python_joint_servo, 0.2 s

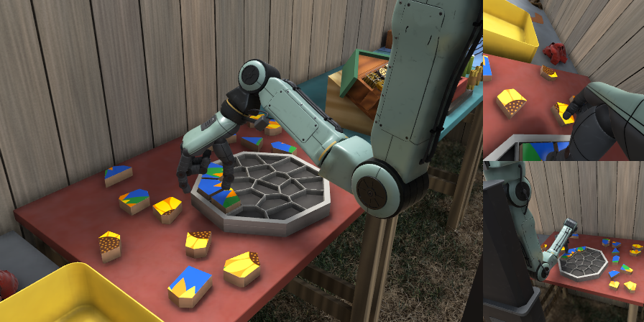R joints 13 -2 115 30 -92 -51, 497 22 82, -1 -1 -100, 71 71 -1, 44, tips 19 13 149, 20 99 150, 8 53 89, -13 49 79. Torso joints 756. Base. Camera -101 667 606, 54 -70 -47, -79 -61 0
arm.servo_j([0.219, -0.028, 2.003, 0.527, -1.600, -0.888])
arm.gripper.move(0.044)
arm.move_thumb(0.019, 0.013, 0.149)
arm.move_index(0.020, 0.099, 0.150)
arm.move_middle(0.008, 0.053, 0.089)
arm.move_ring(-0.013, 0.049, 0.079)
torso.move(0.756)
base.move(0.000, 0.000, 0.000)

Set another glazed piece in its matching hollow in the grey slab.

arm.servo_j([0.125, -0.045, 2.019, 0.397, -1.458, -0.629])
arm.move_ring(-0.013, 0.049, 0.080)
